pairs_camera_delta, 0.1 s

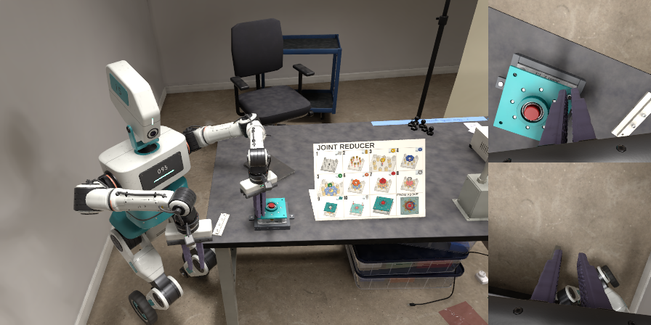R -148 315 1081, 6 81 58, -99 10 -3, 25. L 60 193 1321, 6 81 58, -87 32 -37, 7. Base. Camera 990, -6 -82 -57

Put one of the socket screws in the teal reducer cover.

R: position x=+0 y=+0 z=+0 rotation rx=+0.0 ry=-0.1 rz=+0.0 | L: position x=+0 y=+0 z=+0 rotation rx=-0.1 ry=+0.0 rz=+0.0 grip=+15 | base forward=+0 left=+0 turn_left=+0.0
